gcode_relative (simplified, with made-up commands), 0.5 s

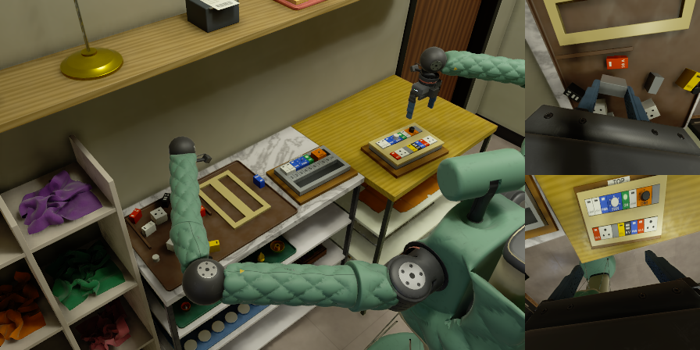R 539 -346 1106, 0 0 -100, 0 -100 0, 110. L 801 519 942, 0 0 -100, -96 27 0, 44. Base. Camera -345 1019 2130, 61 -43 -67, -58 -81 0

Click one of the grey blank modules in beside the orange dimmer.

T1 G91 G1 X0.6 Y-1.3 Z-0.7
T2 G91 G1 X-9.8 Y-131.9 Z7.1 A0.5 B-0.2 C3.4 S33.8
